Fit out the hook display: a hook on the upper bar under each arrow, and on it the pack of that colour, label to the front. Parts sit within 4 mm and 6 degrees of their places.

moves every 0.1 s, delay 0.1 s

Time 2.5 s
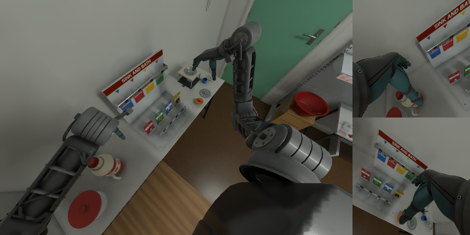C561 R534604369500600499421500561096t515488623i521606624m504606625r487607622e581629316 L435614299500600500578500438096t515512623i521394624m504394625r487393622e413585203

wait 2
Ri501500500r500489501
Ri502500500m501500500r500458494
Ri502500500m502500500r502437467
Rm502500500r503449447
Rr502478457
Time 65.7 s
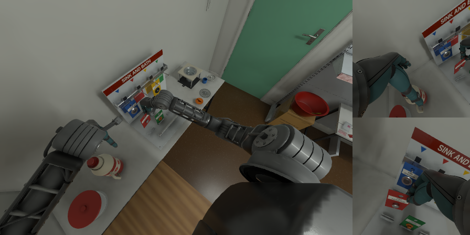C561 R454653345481598493422489562000t514538625i524549625m506552626r490542557e564638308 L429614291500600500578500438096t515512623i521394624m504394625r487393622e410586195

R522482536
R524492543
R517499545
R505500543
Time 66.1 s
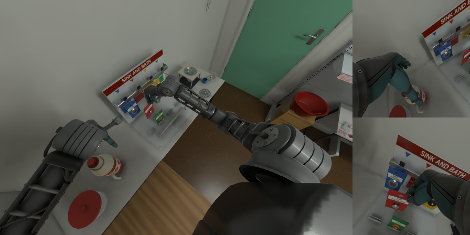C561 R463646362481598493422489561000t514538625i524549625m506552626r490543556e568633315 L429614291500600500578500438096t515512623i521394624m504394625r487393622e410586194

R495500533
R492500522
R494501510
hold
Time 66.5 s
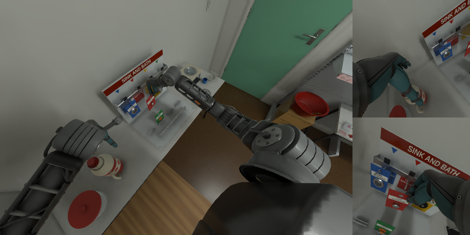C561 R462646372481598493422489562000t514538625i524549625m506552626r490543556e565630318 L430613290500600500578500438096t515512623i521394624m504394625r487393622e411586194

R500500500t504518493i498495498
hold
hold
R498500502499503500500
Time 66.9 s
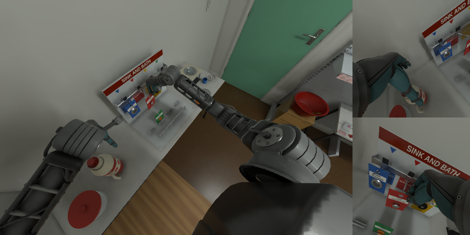C561 R461647373481598493422489561000t514538625i524549625m506552626r490543556e564630319 L429614291500600500578500438096t515512623i521394624m504394625r487393622e410586195

R496500504497507499500
R493500505496509497500
R492499506496509497500
R491500507
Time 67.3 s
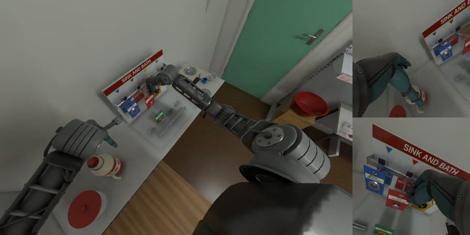C561 R459647374482598491428494569000t514538625i524549625m506552626r490543556e559630319 L429614291500600500578500438096t515512623i521394624m504394625r487393622e410586195

R491501508
R489501508
R489502508
R489502509
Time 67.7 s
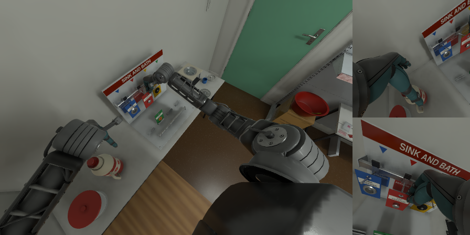C561 R454647378483598490430495571000t514538625i524549625m506552626r490543556e554628321 L429614291500600500578500438096t515512623i521394624m504394625r487393622e410586195

R490503509500501500500
R491503507
R493503504
R496502502
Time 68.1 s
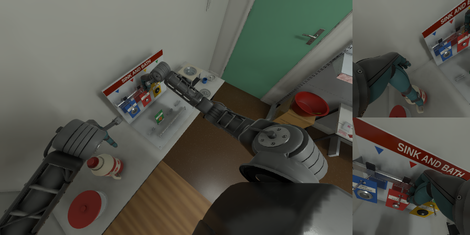C561 R451648380483598490430495572000t514538625i524549625m506552626r490543556e550627321 L429614291500600500578500438096t515512623i521394624m504394625r487393622e410586195

hold
hold
hold
hold
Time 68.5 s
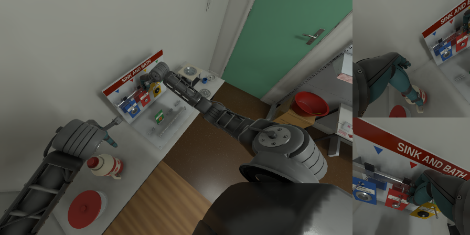C561 R450649381483598490430495572000t514538625i524549625m506552626r490543556e549627321 L429614291500600500578500438096t515512623i521394624m504394625r487393622e410586194

Rt502509497i499498499m500496498
Rt499500500i500501500m500499500
Rt500498500i500502501m500502500
R501499500t500497500i501507502m500505500
R501492501501500501500t501492499i501514501m500511500r500499502
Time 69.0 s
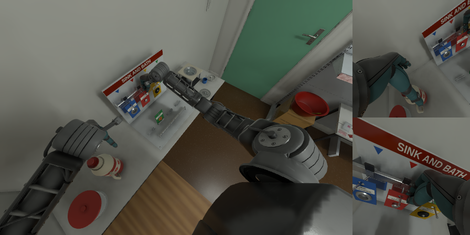C561 R451648381483598490430495572002t514535625i524551626m506554626r490543556e549627321 L429614291500600500578500438096t515512623i521394624m504394625r487393622e410586194

R502485501501500502500i500514500m500509499r500499505
R504479501502500503500t501497500i499507499m500505500r500499505
R507477498502500503500t501501500i500503499r500499506
R516484490501498501500r500499505
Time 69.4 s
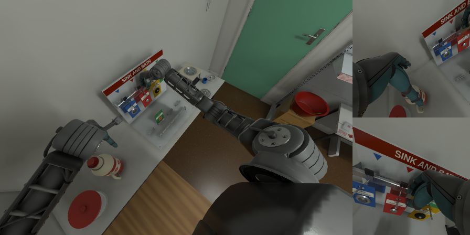C561 R453640380479597493431490571017t515530625i524562626m506562626r490541563e551626322 L429614291500600500578500438096t515512623i521394624m504394625r487393622e410586194

R525494482500497499500r500499504
R533505474498496496500t500501500r500499502
R536513471498495496500
R530526474498495496500
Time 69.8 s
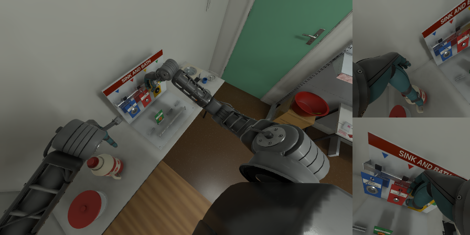C561 R464641371483598490427494568016t515531624i524562625m506562626r490540566e564630319 L429614291500600500578500438096t515512623i521394624m504394625r487393622e410586194

R522539480499495497500
R512548487499495498500
R506552492500495499500
R503551496
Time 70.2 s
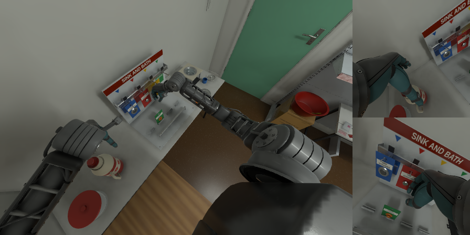C561 R471662365487598488422497562016t515532624i524563625m506562626r490540566e573634313 L429614291500600500578500438096t515512623i521394624m504394625r487393622e410586195

R502548497
R501544499
R501541499
R500532499
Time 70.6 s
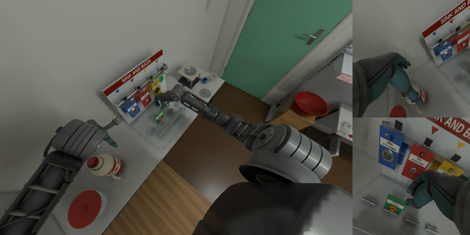C561 R472680364487598488422497562016t515532624i524563625m506562626r490540566e574637308 L429614291500600500578500438096t515512623i521394624m504394625r487393622e410586195

R501525500
R500518500
R500515500
R500509500
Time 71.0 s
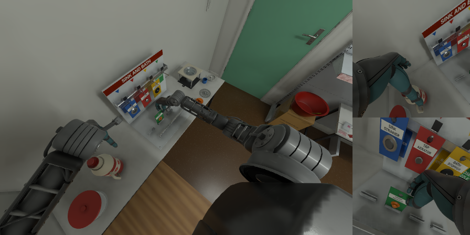C561 R472687364487598488422497562016t515532624i524563625m506562626r490540566e573638306 L429614291500600500578500438096t515512623i521394624m504394625r487393622e410586195

hold
hold
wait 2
R500500500t500505500i500495500m500494500
hold
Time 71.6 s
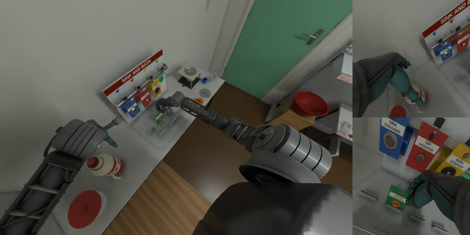C561 R472687364487598489422497562011t515534625i524560626m506559626r490540566e573638306 L429614291500600500578500438096t515512623i521394624m504394625r487393622e410586195

Rt500505500i500494500m500494500
Rt500505500i500494500m500494500
Rt500505500i500494500m500494500
Rt500505500i499494500
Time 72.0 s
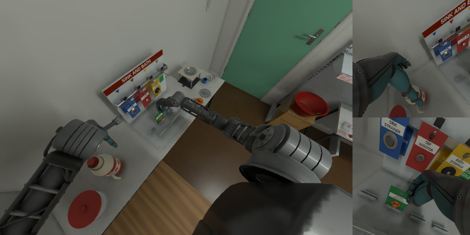C561 R472687364487598489422497562000t515538625i524554626m506553626r490540566e573638306 L429614291500600500578500438096t515512623i521394624m504394625r487393622e410586194

Rt500503499i499498499m500498499
R500500500t501509497i499497498m500496497r500500499
R500496500t501514495i498494497m500494496r500500497
R500489501t502516493i499496497m499494496
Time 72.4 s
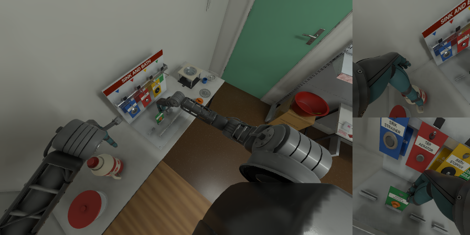C561 R472687364487598488422497562000t515538625i523551626m506552625r490540565e573638306 L429614291500600500578500438096t515512623i521394624m504394625r487393622e410586194

R499479502r500500497
R499472503t502515494r500500497
R503471508t501513495i498494497m500494497
R509473515i498493497r500500497
